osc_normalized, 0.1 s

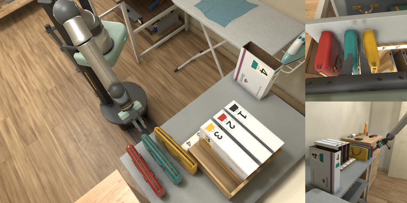R 450 -441 127, 53 -37 -76, 57 82 0, 16. Base. Camera 762 -809 1142, -26 44 -86, 95 29 -13

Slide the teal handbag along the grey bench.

[0.012, -0.044, -0.025, -0.006, -0.007, -0.008, 0.71, 0.000, 0.000, 0.000]
